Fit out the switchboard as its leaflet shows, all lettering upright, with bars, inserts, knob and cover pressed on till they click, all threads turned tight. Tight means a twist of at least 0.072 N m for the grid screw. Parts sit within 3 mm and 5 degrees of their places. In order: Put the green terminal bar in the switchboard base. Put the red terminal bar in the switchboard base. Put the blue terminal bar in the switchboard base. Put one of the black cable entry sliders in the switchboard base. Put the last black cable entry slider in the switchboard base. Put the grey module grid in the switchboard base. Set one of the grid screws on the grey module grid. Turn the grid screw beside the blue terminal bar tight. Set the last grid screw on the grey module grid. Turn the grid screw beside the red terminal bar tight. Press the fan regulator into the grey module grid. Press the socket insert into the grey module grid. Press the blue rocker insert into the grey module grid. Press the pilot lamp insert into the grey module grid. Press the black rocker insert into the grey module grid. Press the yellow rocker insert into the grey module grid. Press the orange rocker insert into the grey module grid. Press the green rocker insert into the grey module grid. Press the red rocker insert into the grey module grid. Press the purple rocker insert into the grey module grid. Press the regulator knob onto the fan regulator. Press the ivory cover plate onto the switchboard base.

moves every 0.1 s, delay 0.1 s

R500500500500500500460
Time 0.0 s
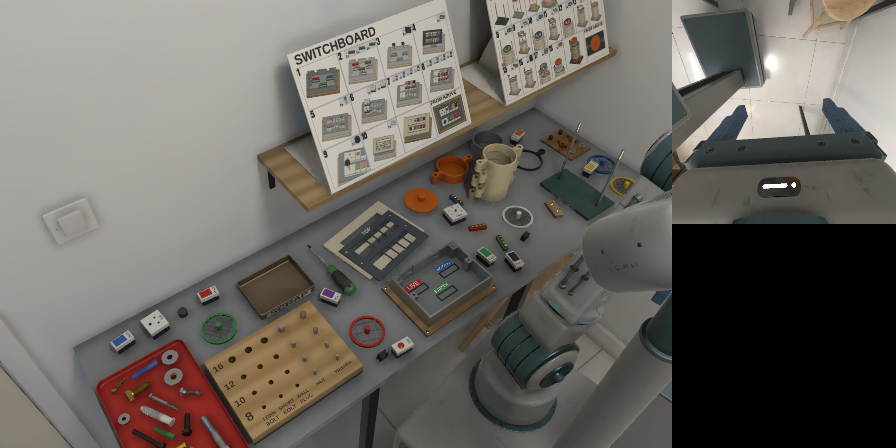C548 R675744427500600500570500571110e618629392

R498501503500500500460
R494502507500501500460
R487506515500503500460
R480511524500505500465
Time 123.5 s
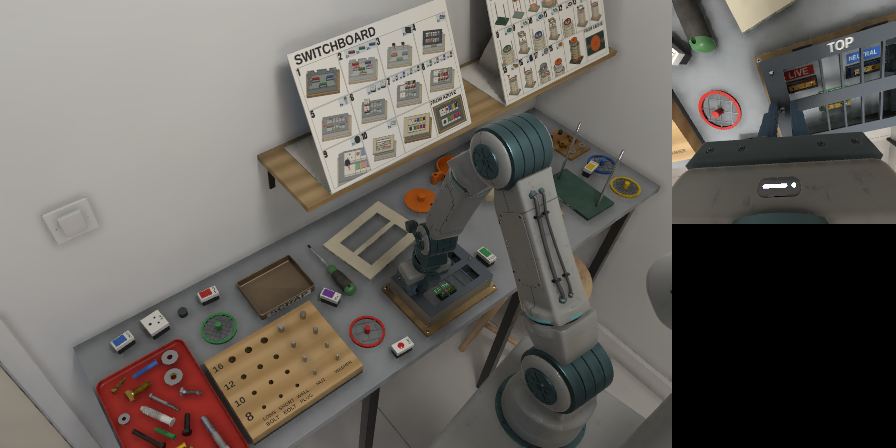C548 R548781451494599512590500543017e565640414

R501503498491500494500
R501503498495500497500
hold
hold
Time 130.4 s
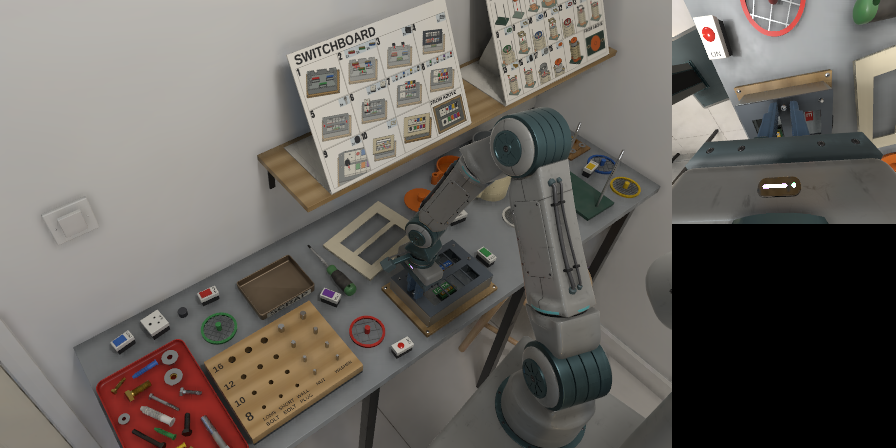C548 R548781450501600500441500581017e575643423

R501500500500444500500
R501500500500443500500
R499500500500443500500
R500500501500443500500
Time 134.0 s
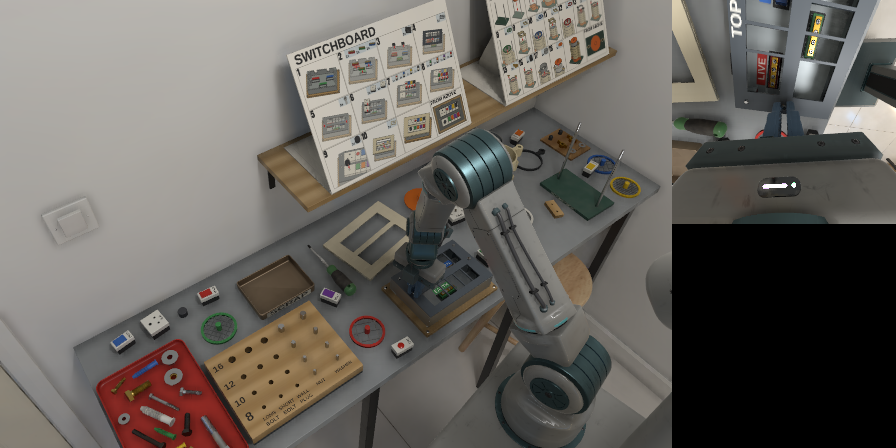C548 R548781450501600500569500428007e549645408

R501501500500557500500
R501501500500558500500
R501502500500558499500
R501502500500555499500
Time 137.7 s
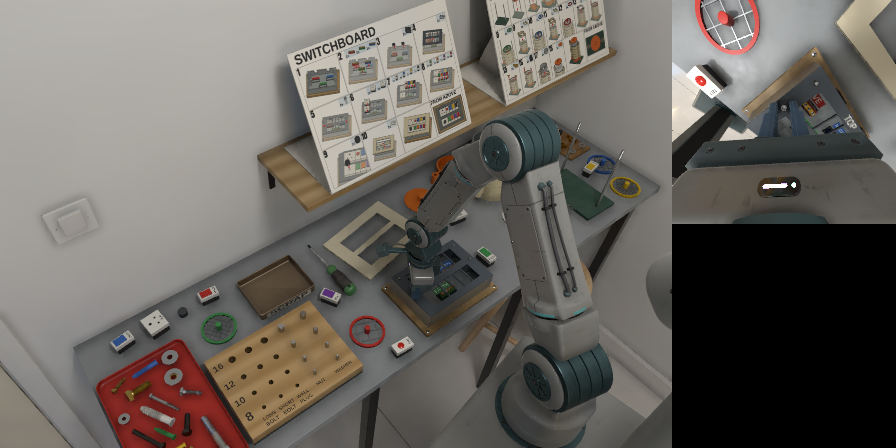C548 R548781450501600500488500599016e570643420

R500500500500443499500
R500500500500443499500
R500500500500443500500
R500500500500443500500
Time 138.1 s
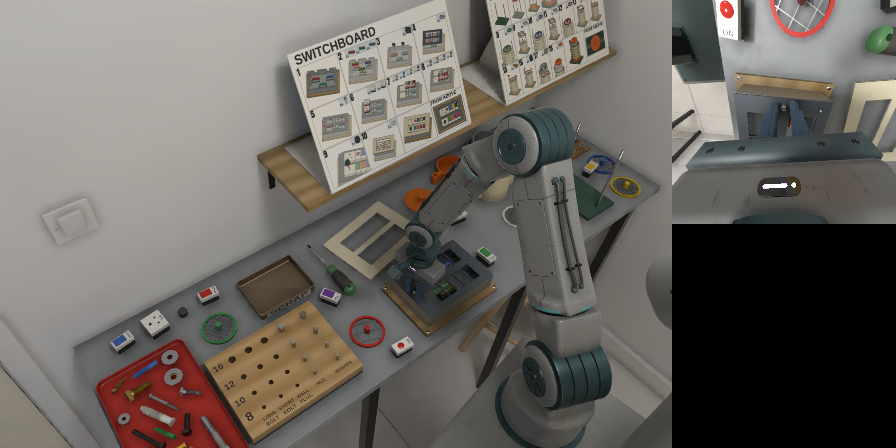C548 R548781450501600500420501561016e576644424

R500500500500443500500
R500500500500443500500
R501500500500443500500
R501500500500442500500
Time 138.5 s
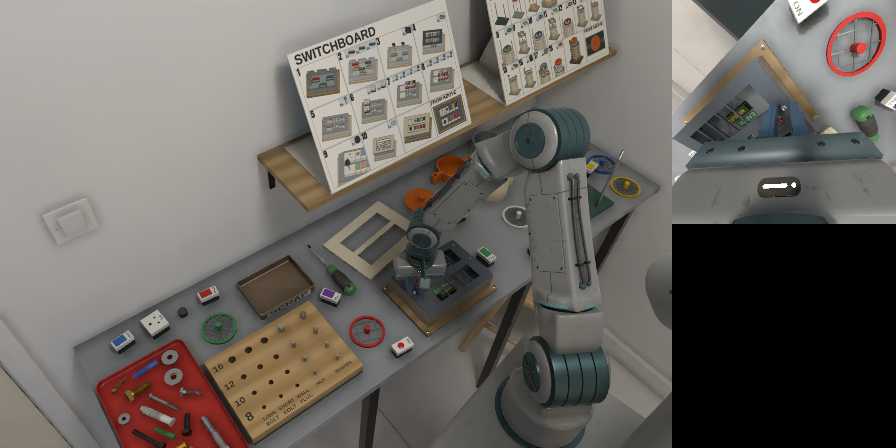C548 R548782450501600501401501485016e584646428

R500500500500444500500
R500500500500454499500
R500500501500468499484
R499500500499493500500
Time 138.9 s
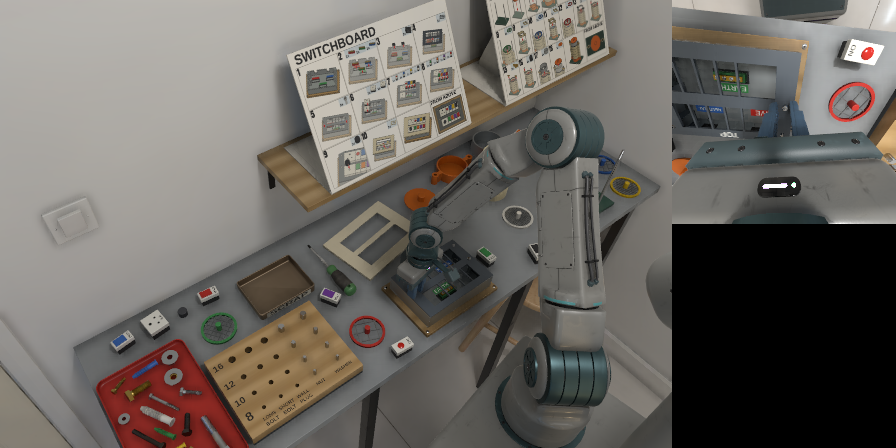C548 R548781450501600501435501424014e592649432

R500500501500517500500
R500500501500538501500
R500500501501551500500
R500500501500557500500
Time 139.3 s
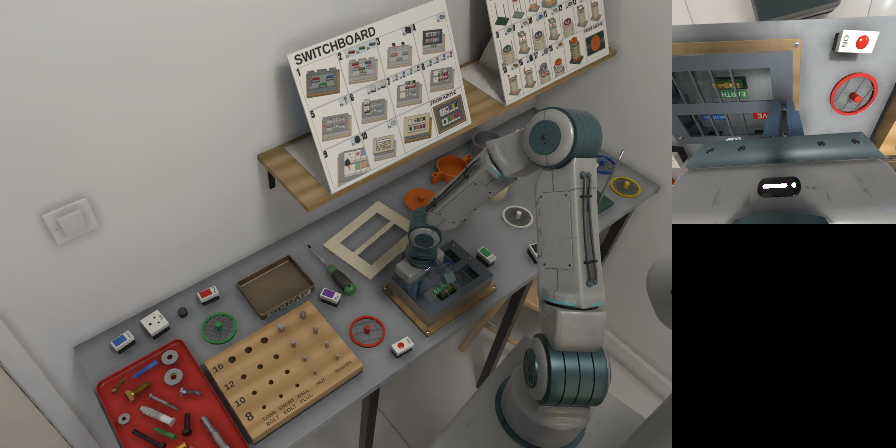C548 R548781449500600500417500445007e591649432

R500500501500558500500
R500500501501558500500
R500500501501558500500
R500500501500558500500
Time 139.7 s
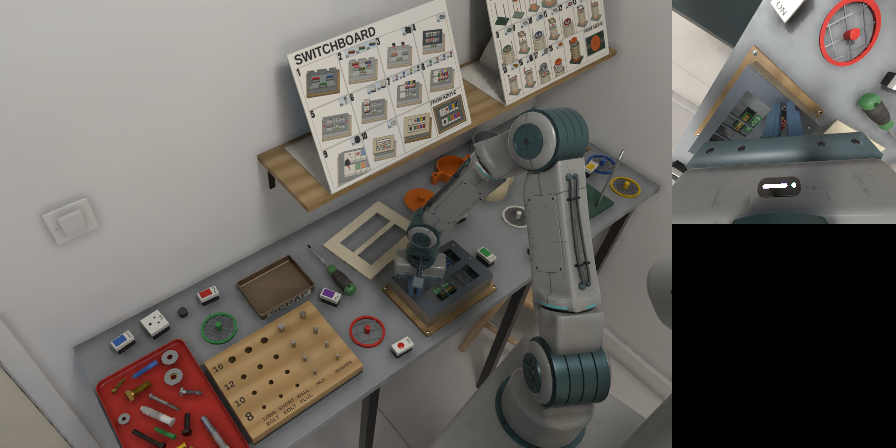C548 R548781449501600500402500522007e583646428

R500500501500558500500
R500500501500558500500
R500500500501558500500
R500500500500557500500
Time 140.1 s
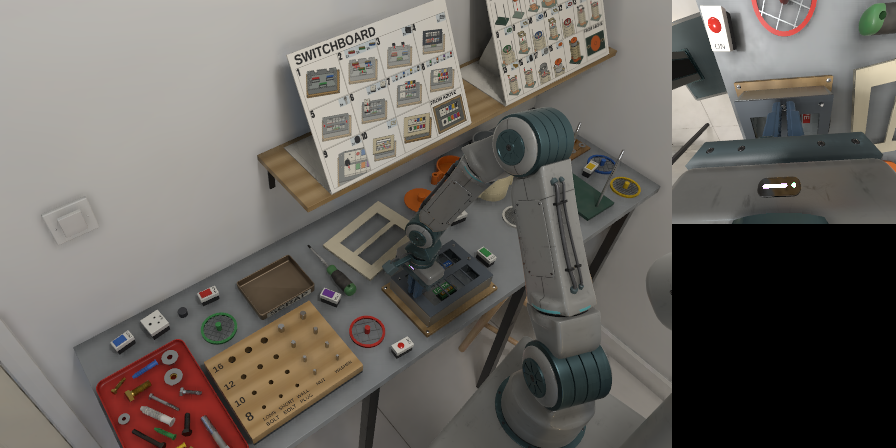C548 R548781450500600500449500586007e576644423

R500500500500557500500
R500500500500557500500
R500501500500558500500
R500501500500557500500
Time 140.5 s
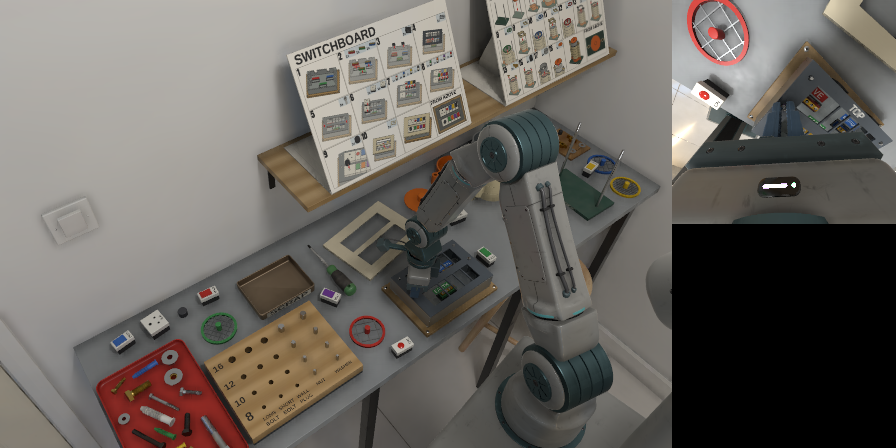C548 R548781450501600500526499597007e569643419

R500501500500557500500
R500501500500557500500e480501489
R500501500500557500500
R500501500500557500500
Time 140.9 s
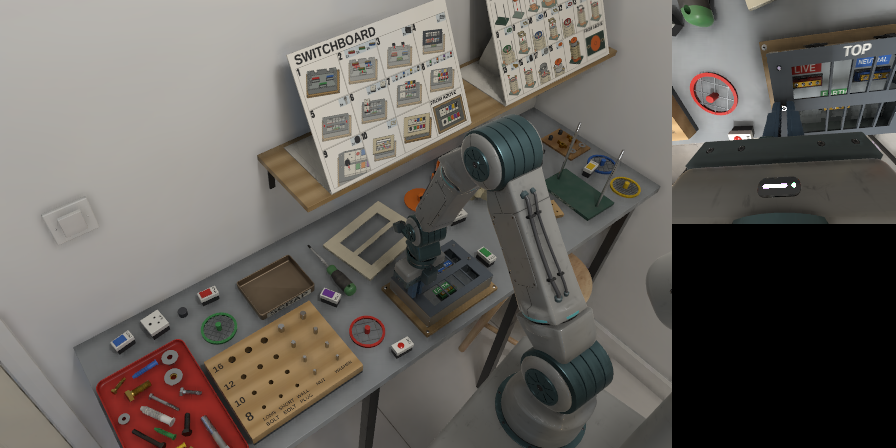C548 R548781450501600500588499548007e562643416

R500501500500557500500
R500501500500558500500
R500501500500558500500
R500501500500557500500
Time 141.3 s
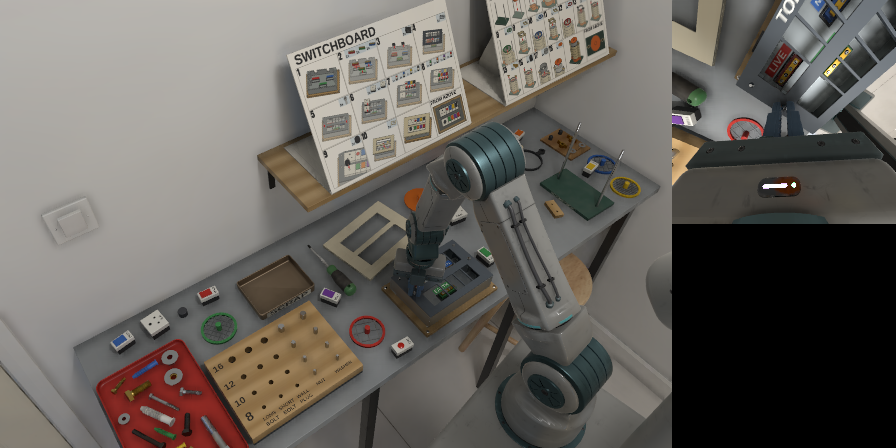C548 R548781450501600500595499470007e555643411

R500501500500557500500
R500501500500557500500
R500501500500557500500
R500501500500557500500
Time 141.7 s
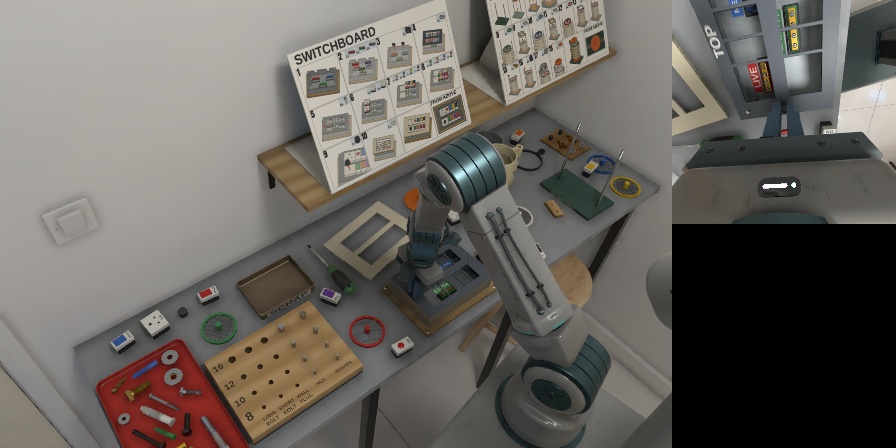C548 R548781450500600500544500410007e547645407

R500501500500557500500
R500501500500557499500
R500501500500556499500
R500501500500546500500
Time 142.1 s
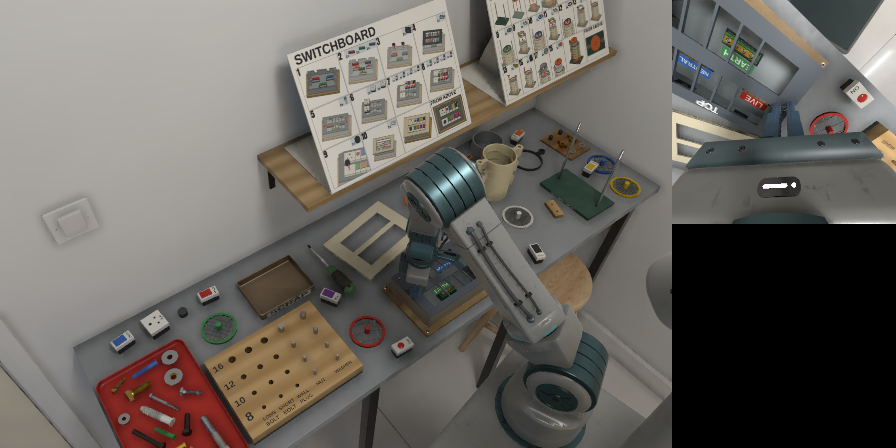C548 R548781450501600500467500406007e539648402

R500501500501534500500
R500501500501519500500
hold
hold
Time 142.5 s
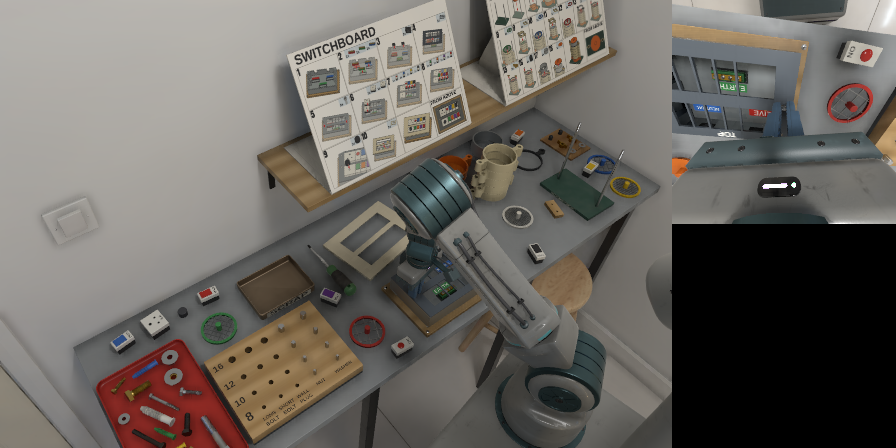C548 R548781450501600501431501428007e534651399

hold
R500501500499488500510
R500501500499475500509
R500501500500460500500
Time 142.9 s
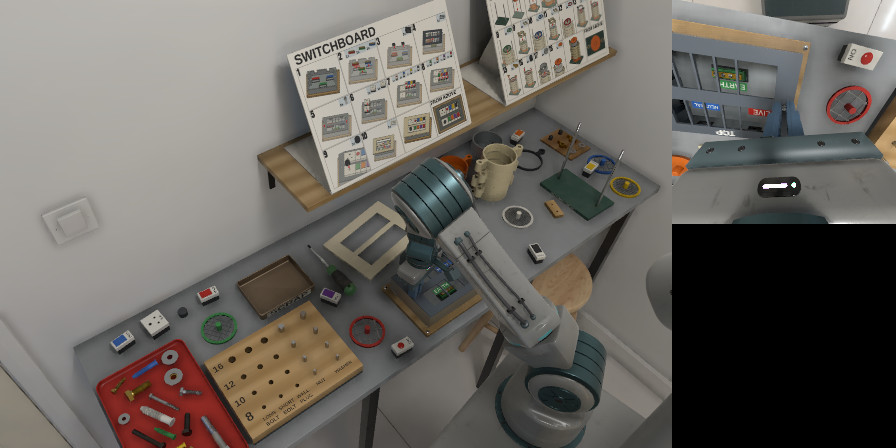C548 R548781450501600500438501421007e535651399

R500501500500449500500
R500501500500442500500
R500501500500441500500
R500499500500442500500
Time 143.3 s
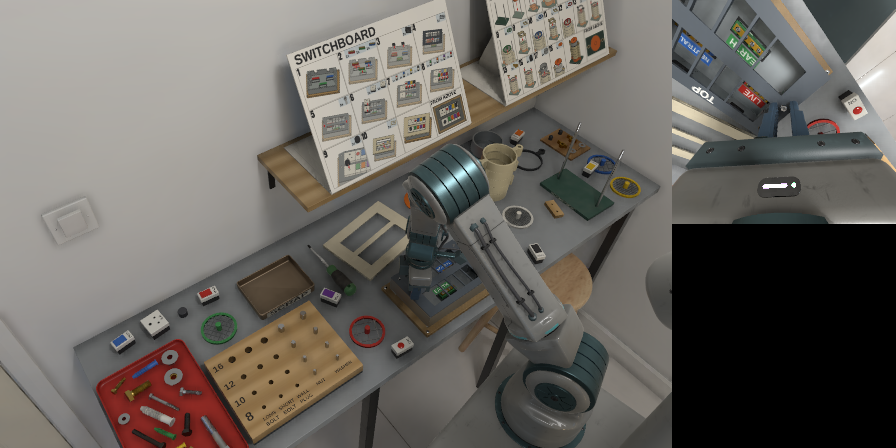C548 R548782450501600501504500400016e541648404

R501499500500443500500
R500500500500443500500
R500500500500443500500
R500500500500442500500
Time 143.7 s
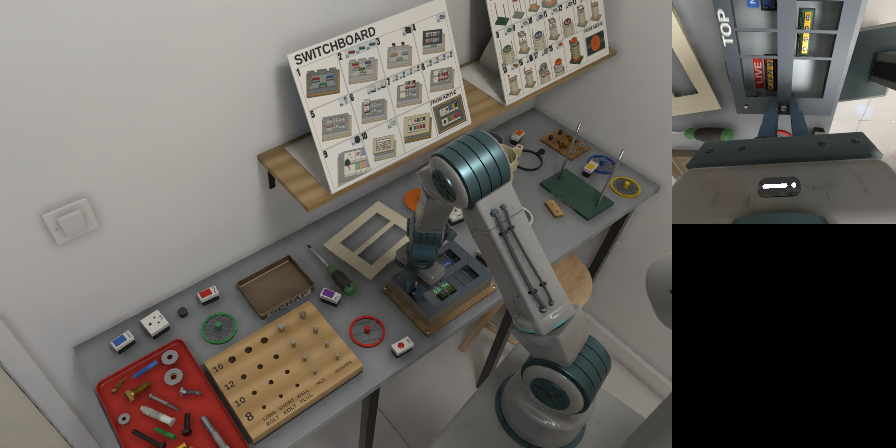C548 R548782450501600501574500433016e549645408

R500499500500442500500
R501500500500443499500
R500500500500443499500
R500500500499443500500
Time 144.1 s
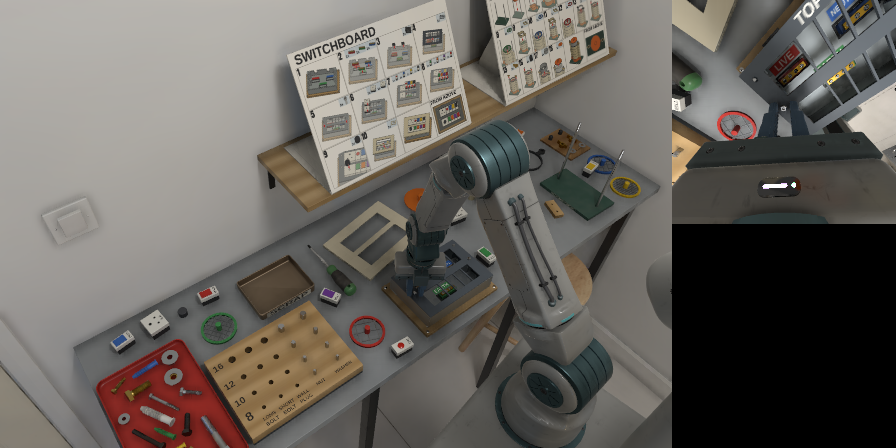C548 R548782450501600501600499508016e556643412

R500499501499443500500
R500499500500443500500
R500500500500443500500
R500500500500443500500
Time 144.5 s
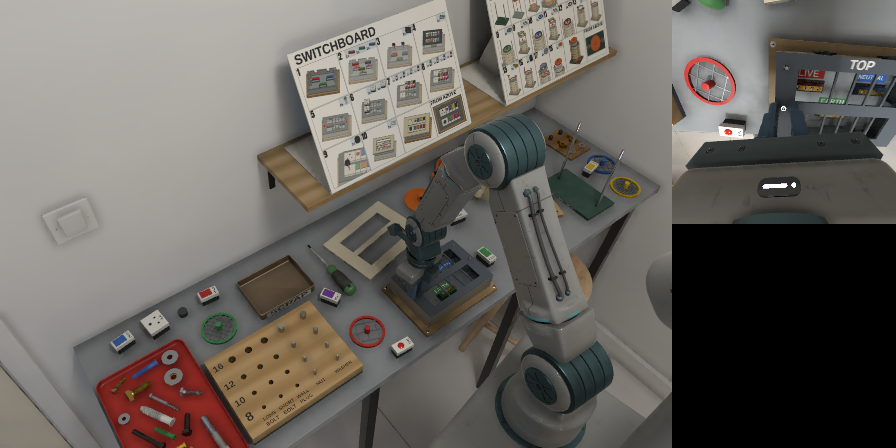C548 R548781450501600500564499577016e563643416

R501500501500443500500
R500500500500443500500
R500500499500443500500
R500500500500443500500
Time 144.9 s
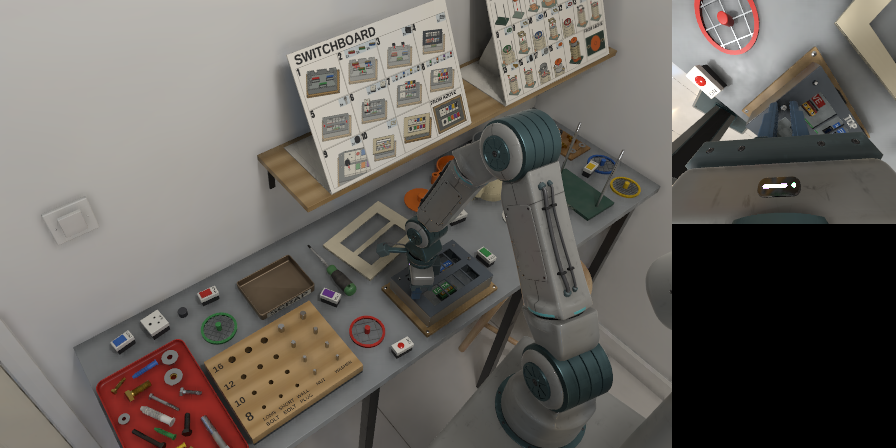C548 R548782450501600500489500599016e570643420

R500500500500443499500
R500500500500442499500e514502508
R500500500500442500500
R500500500500443500500
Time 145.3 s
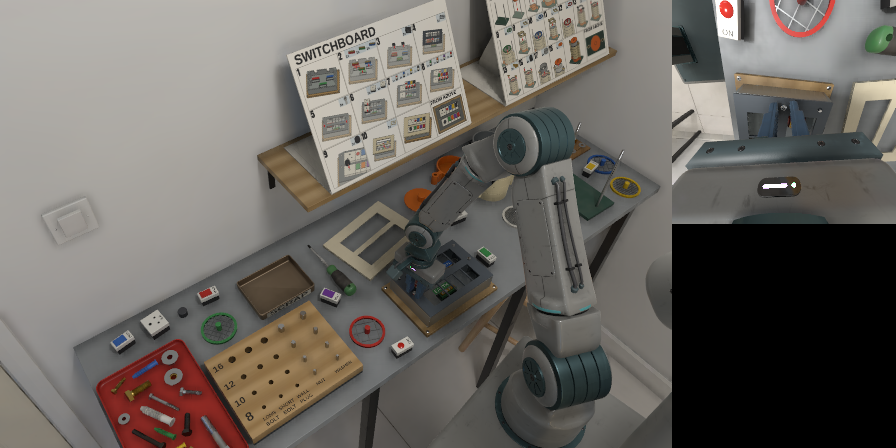C548 R548782450501600500420501560016e576644424

R501500500500443500500
R500499500500443500500
R500500500500443500500
R500500500500443500500
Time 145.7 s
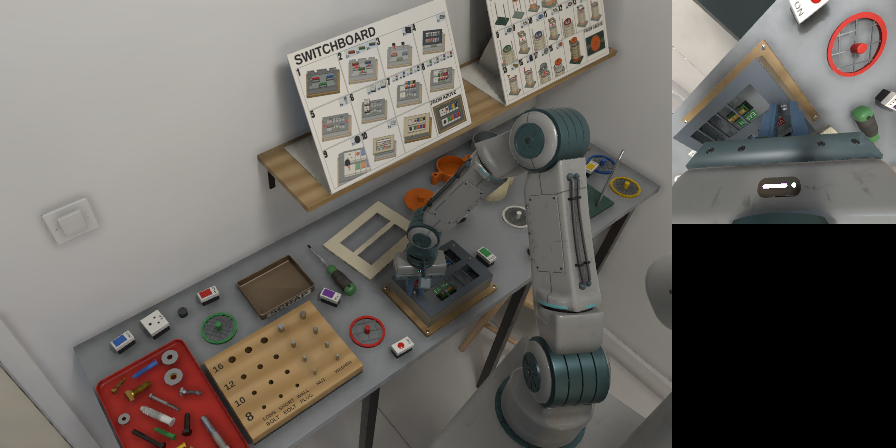C548 R548781450501600501401501485016e584646428

R500500500500444500500
R500500500500454500500
R500500500500468500483
R500500500500493500500
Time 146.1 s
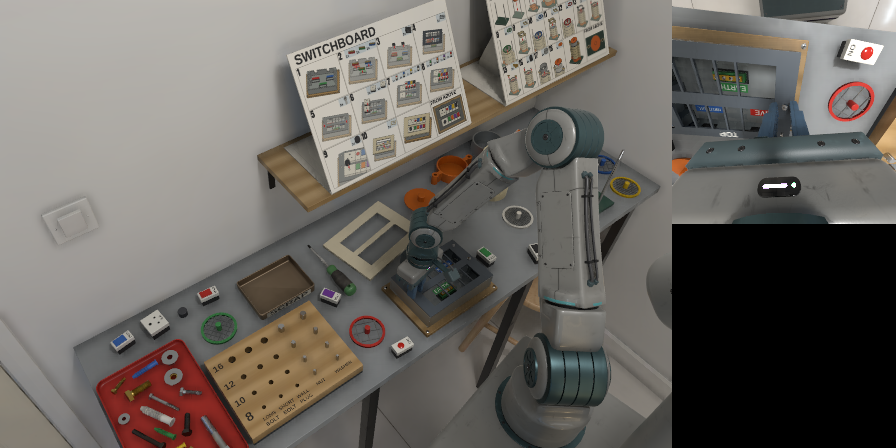C548 R548781450500600501435501424016e592649432

R500500500500516500500
R501500501500538500500
R501500500500551500500
R501500500500557500500
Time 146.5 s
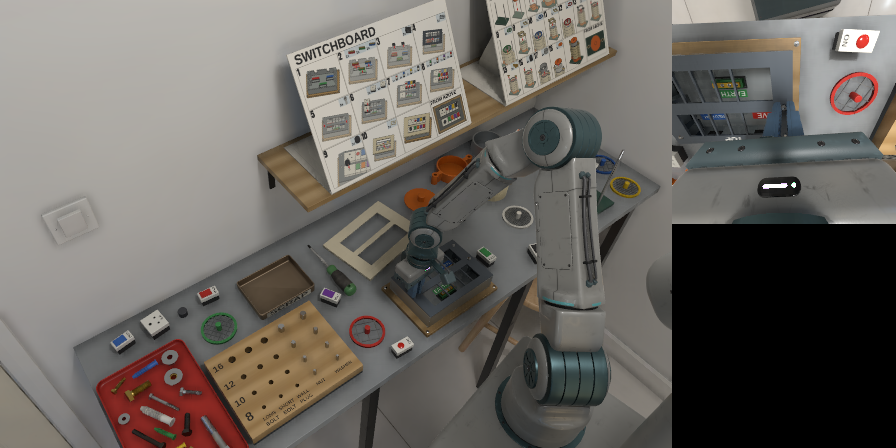C548 R548781450500600501417501445007e591648431

R501500500500558500500
R500500500500558500500
R500500500500558500500
R500500500500558500500
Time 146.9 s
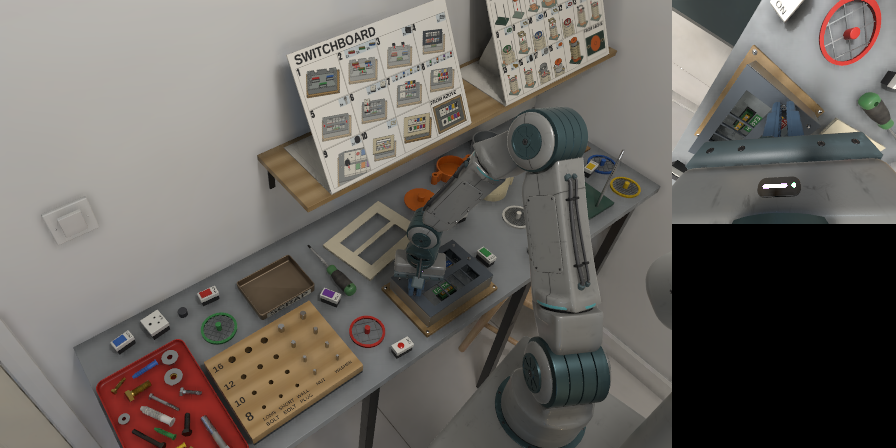C548 R548781450500600501402500522007e583645427

R500500500500558500500
R500500500500557500500
R500500500500557500500
R500500500500557500500
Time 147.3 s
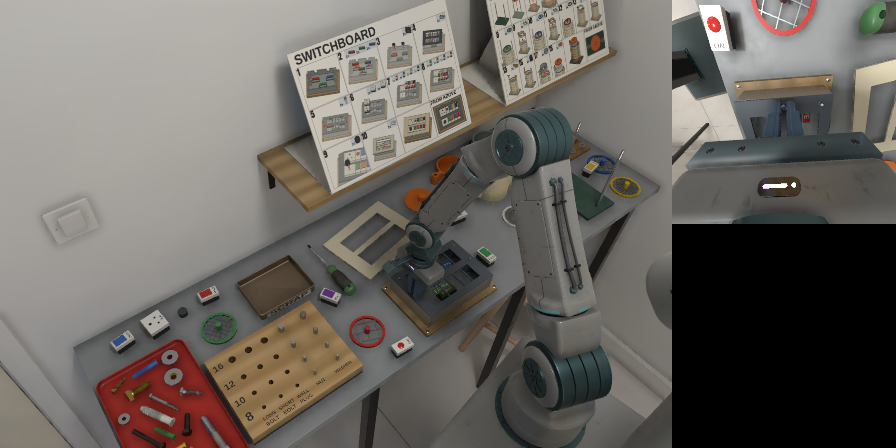C548 R548781450501600500449500586007e575643423

R500500500500557500500
R500500500500557500500
R500500500500557500500
R500501500500558500500
